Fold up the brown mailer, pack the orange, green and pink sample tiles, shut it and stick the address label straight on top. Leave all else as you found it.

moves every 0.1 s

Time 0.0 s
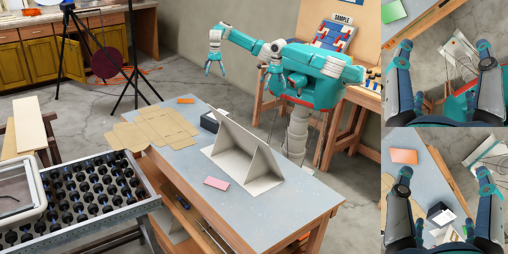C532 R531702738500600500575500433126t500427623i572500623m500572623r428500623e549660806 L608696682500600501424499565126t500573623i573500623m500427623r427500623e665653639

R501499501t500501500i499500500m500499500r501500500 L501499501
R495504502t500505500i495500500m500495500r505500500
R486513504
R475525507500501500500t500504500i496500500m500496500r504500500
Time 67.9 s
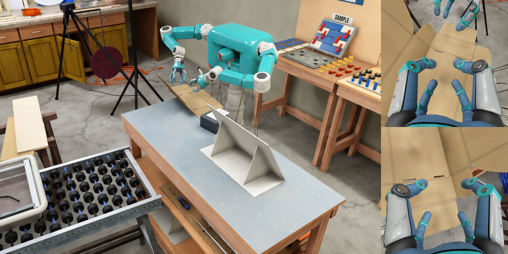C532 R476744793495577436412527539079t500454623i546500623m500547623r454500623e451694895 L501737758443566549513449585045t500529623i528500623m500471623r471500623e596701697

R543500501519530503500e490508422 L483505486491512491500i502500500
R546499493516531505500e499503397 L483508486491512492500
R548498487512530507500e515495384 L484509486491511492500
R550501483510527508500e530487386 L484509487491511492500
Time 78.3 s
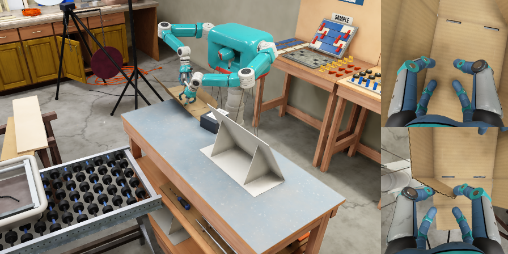C532 R489747787509595470404516524044t500472623i531500624m500530623r470500623e448678865 L488754742466586538515465593046t500529623i530500623m500470623r470500623e575699706

R511497472
R508500483499500499500
R491503511499501496500t500493502i493500498
R472507530500501494500t500488503i489500497 Lr470500502
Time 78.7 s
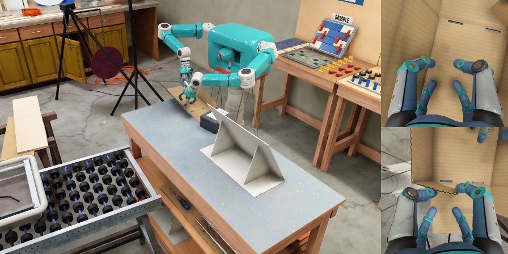C532 R488748787512595470405520524044t500472623i532500624m500530623r470500623e449679862 L488754742467586538515466593047t500529623i530500623m500470623r469500623e575699706

R458510532501501494500t500491502
R450510522t500498500i498500499
R446510510500500498500t500502500i501500500 Lr471500502
R445510499501500498500e500502508
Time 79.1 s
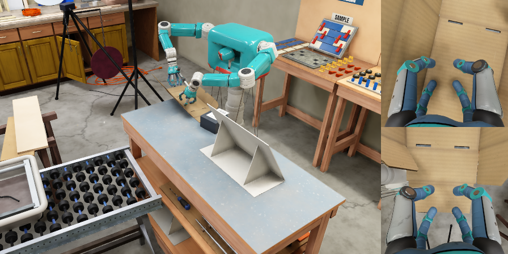C532 R467752795517594470406525524048t500469623i529500622m500530623r470500623e448681878 L488754742467587537515466593047t500530623i530500623m500469623r469500623e575698706

R446508486504500498500i501500501e500507486
R456506472505500497500e500510467 Lr472500502
R477505460505500497500 Lm500473501
R498500462 Lr473500503
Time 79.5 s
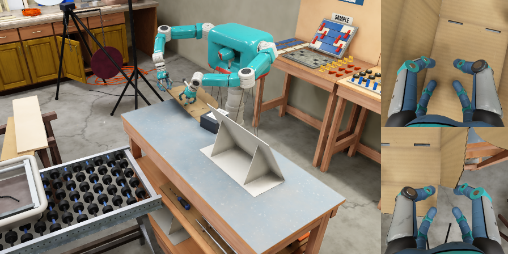C532 R453755782521595476407527526046t500470623i530500623m500530623r470500623e448685866 L488754742467587537515466593047t500530623i530500623m500469623r469500623e575698706

R512489478501500500500
R521485495
R525483498 Lm500474502
R526485493 Lr474500503
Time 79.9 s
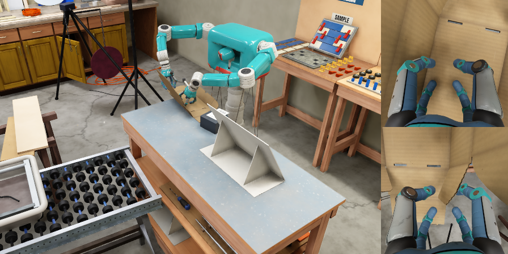C532 R462749779521595477407527526046t500470623i529500623m500530623r470500623e449682861 L488754742467587538515466593047t500530623i530500623m500469623r469500623e575698706

R525488486
R522492480i501500500
R516497474 Lr475500503
R509500481499499500500i506500501 Lm500475502
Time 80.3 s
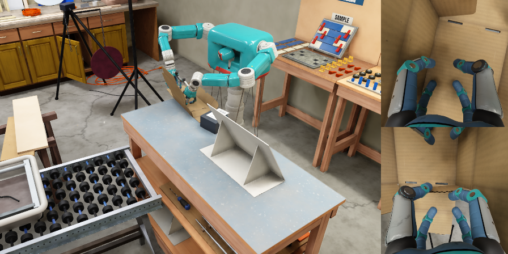C532 R469747771520595477408526527054t500462625i515500618m500530623r470500623e450680854 L488754742467587537515466593047t500530623i530500623m500469623r469500623e575698706

R500500508497499501500t500505498i510500504
R491500533495498503500t500510497i506500504m500494499r506500499 Lr476500503
R484501545495499503500t500511497i497500500m500488497r512500497
R485501540496499502500t500502500i506500501m500501500r499500500
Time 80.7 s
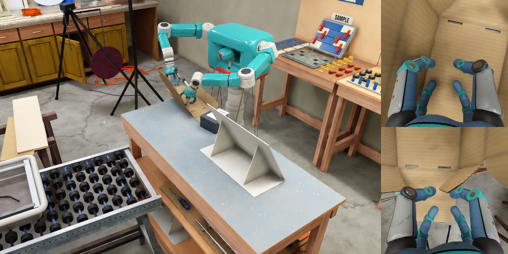C532 R465747785517594471406525525037t500473622i520500621m500523621r477500622e448679867 L488754742467587538515466593047t500530623i530500623m500469623r469500623e575698706

R492500521
Rm500507502r493500502 Lm500476502r477500504
R499500499501500500500
hold
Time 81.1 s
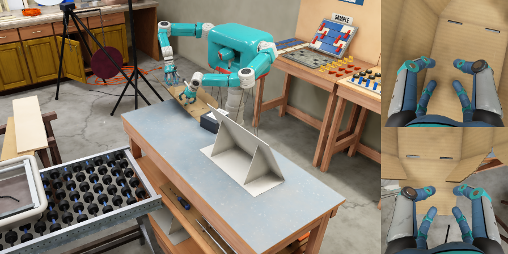C532 R465746788517594470406524524046t500470623i529500623m500529623r471500623e448679873 L488754742467587538515466593047t500530623i530500623m500469623r469500623e575698706

R498500500 Lr478500504
R497500502502506496500t500493500i507500500m500507500r493500500 L504510503501501499500t500507500i507500500m500469500r470500502
R495499506505522485500e499499507 L508489509501507499500t500509500i509500500m500466499r467500500
R494498510508535476500 L512468514500511499500m500467498r466500499
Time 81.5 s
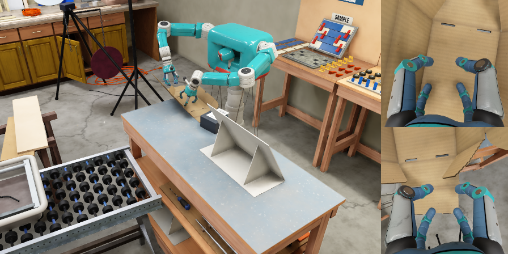C532 R463747789524593470418535545057t500465623i534500623m500534623r466500623e448679874 L491751744471587540521465591076t500536623i536500623m500447625r449500626e575697706

R495497512509539473500 L515454517497512501500i504500500
R495497514508539473500 L522455521492509503500m500512500r510500499
R495498513508538473500i501500500 L534472526485504505500m500522501r521500500
R495498512509538473500 L544488529480500506500m500523501r522500500
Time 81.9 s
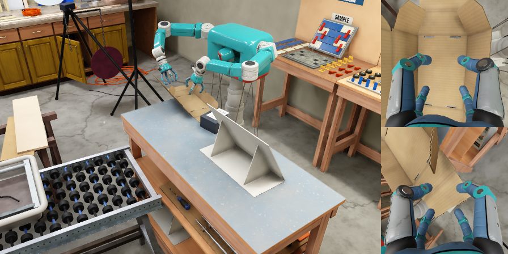C532 R461746795541583463475550583059t500463623i536500623m500536623r464500623e448681883 L502736753471592528532482593074t500538623i538500623m500452624r452500624e579685702

R495498513509538473500 L549497531480498507500r513500499
R496498513509538473500 L547502530483498506500
R496498513509538473500e505497524 L536507523490499503500m500503500e496493502
R496498513509539473500 L523509514r502500500e497500502
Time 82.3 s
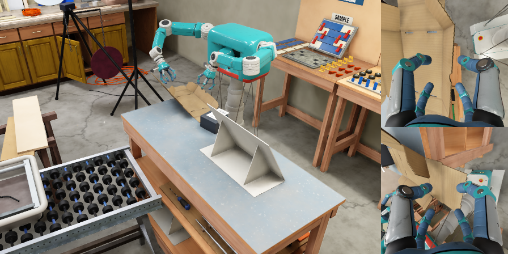C532 R459745800546571447544534583060t500463623i536500623m500536623r464500623e450681892 L519738764464593507531504595065t500538623i538500623m500461624r461500623e580678702

R495498513509539473500 L512506506r501500500
R496499513508537475500
R498499510507529480500
R499498507505520486500
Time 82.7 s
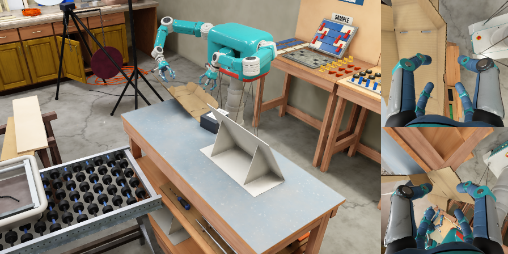C532 R457744804539564433585504553060t500463623i536500623m500536623r464500623e453679902 L521739765464593508531504595064t500538623i538500623m500461624r461500623e580678702

R499498503502510493500
hold
hold
hold
L501499501
